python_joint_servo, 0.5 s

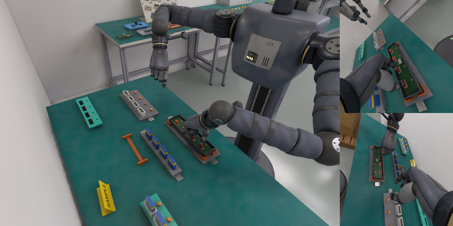R joints 83 79 -78 128 93 -58 -2, 425 -236 172, 0 0 -100, 64 77 0, 16, tips 15 25 124, 15 69 126, 6 43 74, -10 40 66, -22 40 59. L joints 59 28 -64 98 84 -74 -38, 467 12 55, 2 4 -100, 13 99 4, 22, tips 15 -21 124, 15 -73 126, 7 -43 74, -10 -40 66, -21 -39 59. Torso joints 646. Base. Camera 919 356 646, -51 -57 -64, -75 66 1
right.servo_j([1.443, 1.375, -1.362, 2.226, 1.622, -1.006, -0.031])
right.gripper.move(0.016)
right.move_thumb(0.015, 0.025, 0.124)
right.move_index(0.015, 0.069, 0.126)
right.move_middle(0.006, 0.043, 0.074)
right.move_ring(-0.010, 0.040, 0.066)
right.move_little(-0.022, 0.040, 0.059)
left.servo_j([1.023, 0.484, -1.125, 1.706, 1.461, -1.293, -0.657])
left.gripper.move(0.022)
left.move_thumb(0.015, -0.021, 0.124)
left.move_index(0.015, -0.073, 0.126)
left.move_middle(0.007, -0.043, 0.074)
left.move_ring(-0.010, -0.040, 0.066)
left.move_little(-0.021, -0.039, 0.059)
torso.move(0.646)
base.move(0.000, 0.000, 0.000)

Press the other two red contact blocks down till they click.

right.servo_j([1.443, 1.373, -1.362, 2.223, 1.623, -1.007, -0.033])
right.gripper.move(0.017)
right.move_index(0.014, 0.069, 0.126)
right.move_middle(0.006, 0.043, 0.073)
left.servo_j([1.052, 0.345, -1.150, 1.662, 1.410, -1.294, -0.557])
left.gripper.move(0.024)
left.move_thumb(0.015, -0.020, 0.124)
left.move_index(0.015, -0.074, 0.125)
left.move_little(-0.022, -0.039, 0.060)
